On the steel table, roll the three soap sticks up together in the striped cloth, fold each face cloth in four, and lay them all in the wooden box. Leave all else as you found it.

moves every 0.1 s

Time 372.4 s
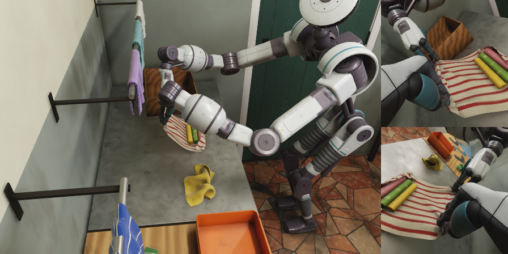C537 R467733614477597497510499401000t516550653i533557653m505566655e559719697 L469732575477597497510500400000t520452654i526440654m505439655e578718514

R478518498500500503500 L479518497500500503500
R481514498500501503500 L481514498500500503500
R483509498500501503500 L483510498500500503500
R485505499500500503500 L485505499
R487501499 L487501499499499502500
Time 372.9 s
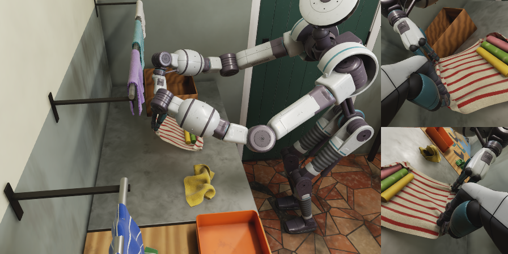C537 R456740613473596497510499400000t516550653i533557653m505566655e557717692 L459738573473596498510500400000t520452654i526440654m505439655e575717519

R488500499 L488500499499499502500
R488499499500500502500 L488500499500500502500
R488499498 L488499499
R489499499 L489499498500500501500
R490498499500500501500 L490499499
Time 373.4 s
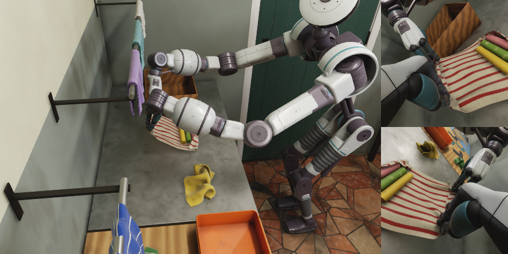C537 R450740612471596497510500401000t516550653i533557653m505566655e555714688 L453738573471596497510500400000t520452654i526440654m505439655e571713522

R491498499500500502500 L491499500499500502500
R492498499 L492498500
R494499499 L494499499
R496499499 L496499499
R497500500 L497500499
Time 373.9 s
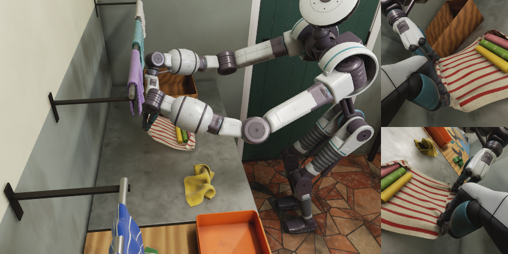C537 R446739612469595496510500401000t517550653i533557653m505566655e553711685 L449738572469595497510500400000t520452654i526440654m505439655e569711525

hold
hold
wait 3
L500500500
hold
R503498500 L503498501
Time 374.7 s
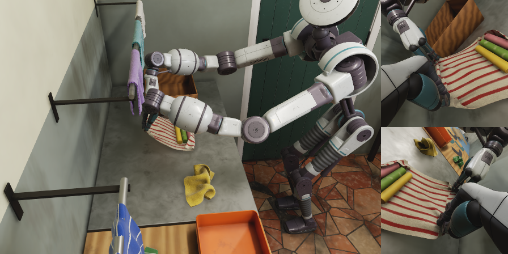C537 R446739612469595497510500401000t517550653i533557653m505566655e553711685 L448737572469595497510500400000t520452654i526440654m505439655e569710525

R507495501500500499500 L508496501500500499500
R513493502 L514493501
R517491502500500498500 L518491501501500498500
R520490501500500498500 L520489502501500497500
R521487502500500497500 L521488503
